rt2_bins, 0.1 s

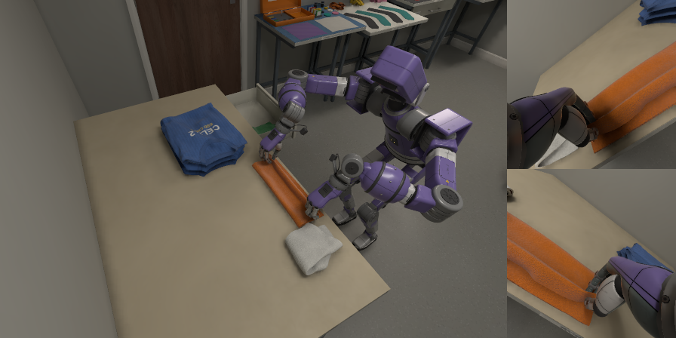R 626 -139 831, -5 0 -100, 100 0 -5, 4, tips 16 39 122, 21 58 125, 4 59 124, -12 55 122. L 620 158 831, -5 0 -100, -100 0 5, 5, tips 16 -40 122, 21 -59 124, 4 -61 125, -13 -58 122. Base. Camera 1125 583 1697, -34 -60 -73, -88 48 2

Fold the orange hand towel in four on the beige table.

0 129 128 131 128 128 128 255 128 128 128 128 128 128 128 128 128 128 128 128 129 128 130 128 128 128 255 128 128 128 128 128 128 128 128 128 128 128 128 128 128 128
